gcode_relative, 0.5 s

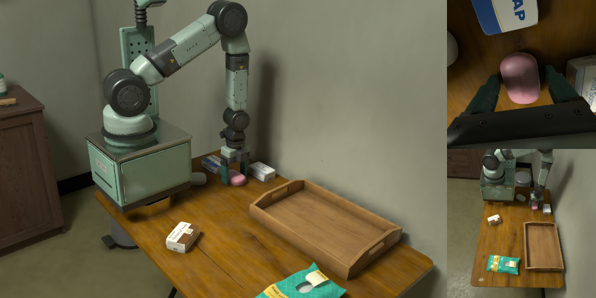R 86 316 20, 0 0 -100, 2 100 0, 77. Camera 1018 -517 731, -69 58 -43, 64 77 1

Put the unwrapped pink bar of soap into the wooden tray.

G91 G1 X1.0 Y0.1 Z5.7 A0.0 B0.0 C0.0 S52.0
